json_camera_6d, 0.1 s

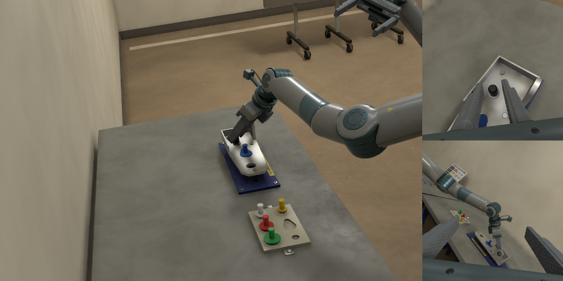R 448 -365 1747, -66 46 -60, -74 -53 41, 128. L 77 -16 1737, -41 57 71, 62 -41 67, 36. Base. Camera 817, -12 -89 -43
{"right": {"position": [0.448, -0.365, 1.747], "rotation": [0.128, -0.716, -0.686, -0.741, -0.529, 0.414], "gripper": 0.128}, "left": {"position": [0.077, -0.016, 1.737], "rotation": [-0.674, -0.715, 0.185, 0.616, -0.407, 0.674], "gripper": 0.036}, "base": [0.000, 0.000, 0.000]}

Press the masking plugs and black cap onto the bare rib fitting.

{"right": {"position": [0.448, -0.365, 1.748], "rotation": [0.129, -0.715, -0.687, -0.740, -0.530, 0.413], "gripper": 0.128}, "left": {"position": [0.078, -0.029, 1.728], "rotation": [-0.675, -0.714, 0.186, 0.617, -0.407, 0.674], "gripper": 0.036}, "base": [0.000, 0.000, 0.000]}
